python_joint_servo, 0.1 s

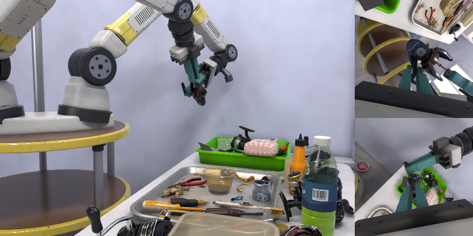R joints -34 61 68 90 -34 43 -93, 135 497 324, -45 46 -76, -9 83 55, 11. L joints 105 32 8 91 7 102 -43, 59 518 271, 27 -77 -58, 73 -23 65, 13. Camera 1144 -26 314, -90 41 -12, 41 91 1
right.servo_j([-0.597, 1.062, 1.181, 1.562, -0.591, 0.754, -1.616])
right.gripper.move(0.011)
left.servo_j([1.831, 0.556, 0.131, 1.594, 0.122, 1.779, -0.749])
left.gripper.move(0.013)

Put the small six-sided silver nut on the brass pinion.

right.servo_j([-0.601, 1.071, 1.176, 1.554, -0.594, 0.753, -1.621])
right.gripper.move(0.000)
left.servo_j([1.832, 0.556, 0.131, 1.593, 0.123, 1.780, -0.751])
left.gripper.move(0.000)
